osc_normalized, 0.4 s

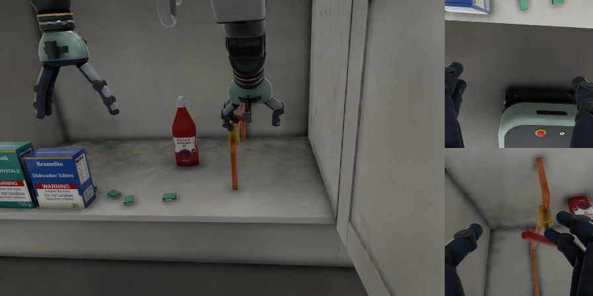R 722 -175 376, 60 0 -80, 0 100 1, 83, tips 0 -54 145, 12 53 147, -12 40 148. L 577 165 459, 0 0 -100, 0 -100 0, 126, tips 0 75 145, 12 -74 147, -12 -74 147. Camera -21 -210 611, 92 14 -37, 12 -99 -7

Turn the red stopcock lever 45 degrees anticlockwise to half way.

[-0.448, 0.048, 0.190, 0.000, 0.153, -0.015, -0.49, 0.000, 0.000, 0.000, 0.000, 0.000, 0.000, 0.000, 0.044, -0.006, -0.001, 0.004, 0.001, 0.000, 0.000, 0.001, -1.00, 0.000, 0.000, 0.000, 0.000, 0.000, 0.000, 0.000, 0.000, 0.000]
